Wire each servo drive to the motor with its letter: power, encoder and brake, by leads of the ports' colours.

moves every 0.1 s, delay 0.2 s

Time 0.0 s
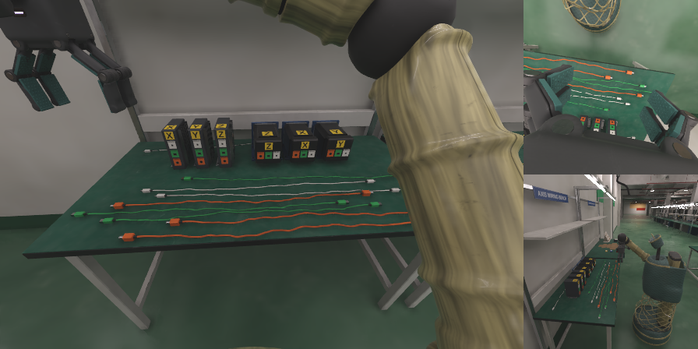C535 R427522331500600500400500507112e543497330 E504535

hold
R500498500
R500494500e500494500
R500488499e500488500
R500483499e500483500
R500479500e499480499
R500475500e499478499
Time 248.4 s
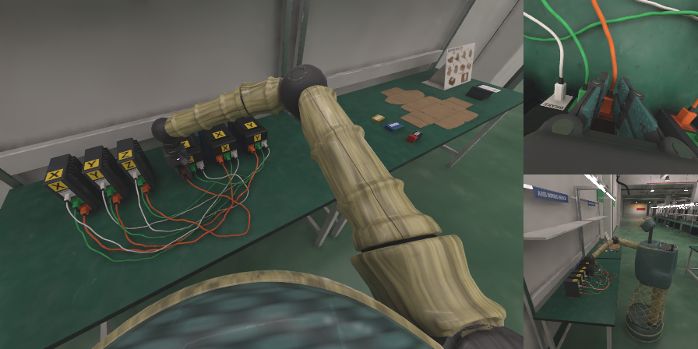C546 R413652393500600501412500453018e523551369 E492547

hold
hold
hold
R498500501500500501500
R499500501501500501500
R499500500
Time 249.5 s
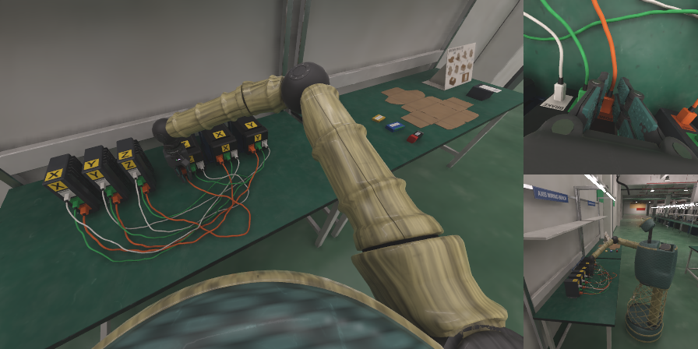C547 R414652392499600503412500453017e524549368 E492547

hold
R500500500
hold
hold
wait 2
R503490494
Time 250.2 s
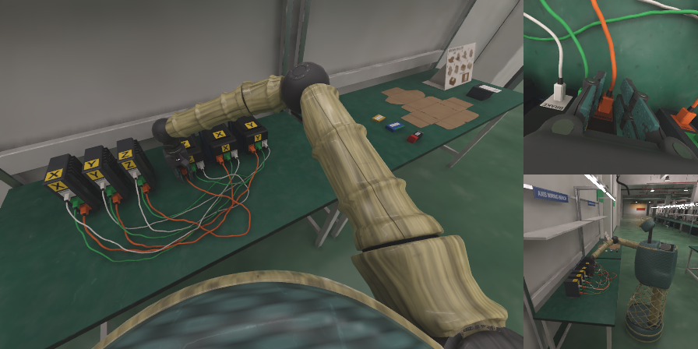C546 R414652392499600503412500453028e524549368 E492547

R507479487
R510465480e517474497
R512455475500500500540e521469495
R514448475500500500540e522463492
R514445474499500500540e522462490
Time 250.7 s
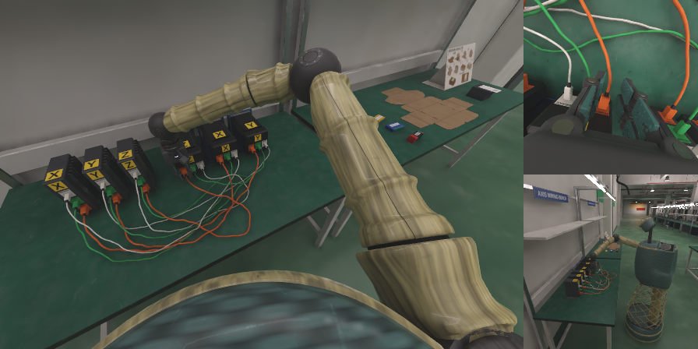C547 R418638384498600503412500453032e531537366 E492547

R513443475499500500540e521465490
R512443476499500499539e520468489
R512443477e519468487
R511443477e518468485
R511446478e517471486
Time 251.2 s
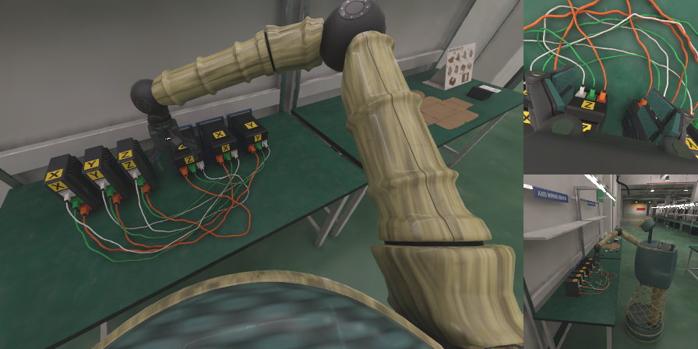C547 R426607370498600503412500453112e543518360 E492547

R510452480e515475487
R507464485e511482490
R505477490e507489493
R502489496
hold
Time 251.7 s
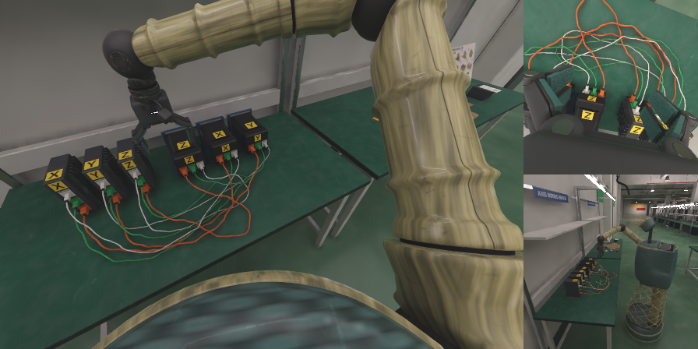C546 R430584361498600503412500453112e550505354 E492547

R500500500500500500500
hold
hold
hold
hold
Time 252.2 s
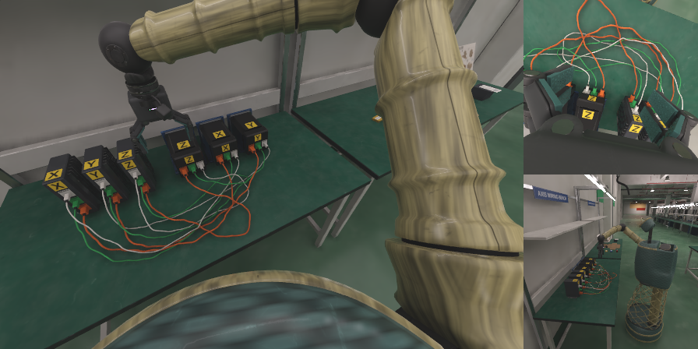C546 R431583361498600503412500453112e550505353 E492547

hold
hold
hold
hold
hold
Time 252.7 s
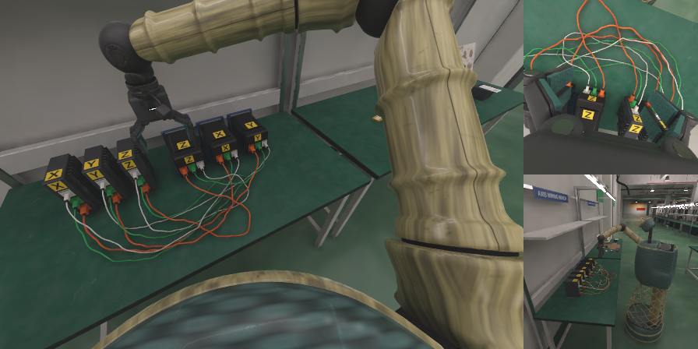C546 R431583361498600503412500453112e550505353 E492547

hold
hold
hold
hold
hold
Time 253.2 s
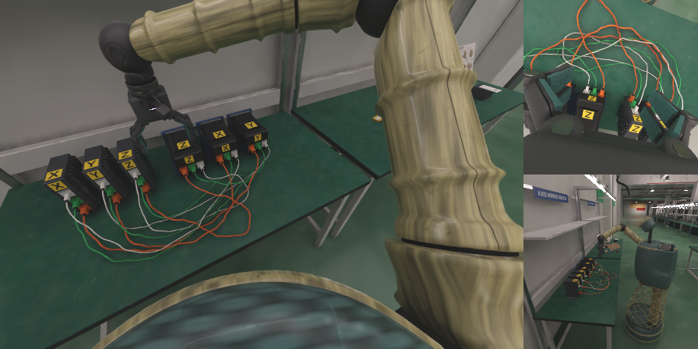C547 R431584361498600503412500453112e550505353 E492547

done
